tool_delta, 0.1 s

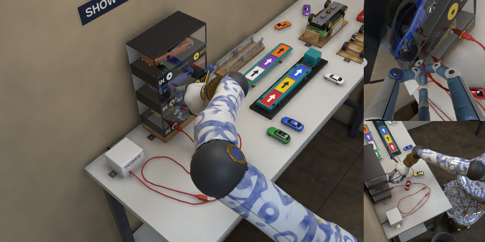R -50 793 801, -56 68 47, 52 73 -44, 5, tips 0 -7 143, 11 4 145, -12 4 145. Base. Camera 955, -4 73 68, 100 6 0

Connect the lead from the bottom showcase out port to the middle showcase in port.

R500496504500500500498t500502499i477496486m523496487 B500500500
